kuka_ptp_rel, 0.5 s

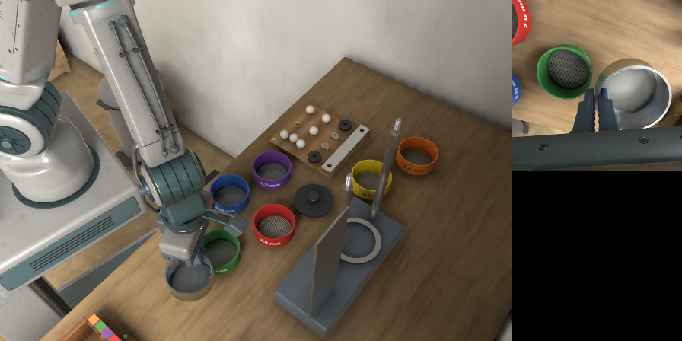R joints 36 22 -35 139 30 26 -44, 181 -305 89, 0 0 -100, -80 -60 0, 4. Torso joints 523. Base. Camera 58 -698 822, 33 51 -79, 80 -60 -5

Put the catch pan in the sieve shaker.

PTP_REL {A1 -6.01, A2 4.43, A3 7.58, A4 -13.75, A5 -7.01, A6 7.54, A7 -11.16}
GRIP(0.0)
